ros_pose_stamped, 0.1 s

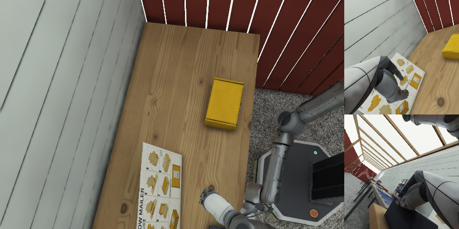R 451 421 79, 23 81 -53, 14 51 85, 0, tips 17 42 135, 18 61 136, 7 47 81, -11 44 71. L 601 269 303, 15 -9 -98, -86 49 -17, 17, tips 15 -27 134, 17 -74 136, 7 -47 80, -11 -44 71. Base. Camera 659 328 1388, 13 -31 -94, -98 -18 -7
right_pose: {position: {x: 0.4505, y: 0.4215, z: 0.0793}, orientation: {x: 0.120, y: 0.867, z: 0.479, w: 0.068}}
right_gripper: {position: 0.0000}
right_thumb: {thumb_x: 0.0170, thumb_y: 0.0420, thumb_z: 0.1351}
right_index: {index_x: 0.0177, index_y: 0.0610, index_z: 0.1359}
right_middle: {middle_x: 0.0066, middle_y: 0.0470, middle_z: 0.0806}
right_ring: {ring_x: -0.0107, ring_y: 0.0436, ring_z: 0.0715}
left_pose: {position: {x: 0.6015, y: 0.2689, z: 0.3028}, orientation: {x: -0.500, y: 0.861, z: -0.076, w: 0.043}}
left_gripper: {position: 0.0167}
left_thumb: {thumb_x: 0.0148, thumb_y: -0.0274, thumb_z: 0.1339}
left_index: {index_x: 0.0167, index_y: -0.0737, index_z: 0.1355}
left_middle: {middle_x: 0.0070, middle_y: -0.0471, middle_z: 0.0800}
left_ring: {ring_x: -0.0108, ring_y: -0.0438, ring_z: 0.0713}
base: {forward: 0.0000, left: 0.0000, turn_left: 0.000}

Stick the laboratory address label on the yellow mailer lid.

right_pose: {position: {x: 0.4506, y: 0.4221, z: 0.0793}, orientation: {x: 0.119, y: 0.866, z: 0.480, w: 0.068}}
right_thumb: {thumb_x: 0.0170, thumb_y: 0.0480, thumb_z: 0.1331}
right_index: {index_x: 0.0177, index_y: 0.0550, index_z: 0.1339}
right_middle: {middle_x: 0.0066, middle_y: 0.0470, middle_z: 0.0786}
right_ring: {ring_x: -0.0108, ring_y: 0.0436, ring_z: 0.0695}
left_pose: {position: {x: 0.6015, y: 0.2691, z: 0.3027}, orientation: {x: -0.500, y: 0.861, z: -0.076, w: 0.043}}
left_thumb: {thumb_x: 0.0144, thumb_y: -0.0273, thumb_z: 0.1338}
left_index: {index_x: 0.0166, index_y: -0.0739, index_z: 0.1355}
left_middle: {middle_x: 0.0064, middle_y: -0.0471, middle_z: 0.0794}
left_ring: {ring_x: -0.0108, ring_y: -0.0436, ring_z: 0.0707}
base: {forward: 0.0002, left: 0.0000, turn_left: 0.000}
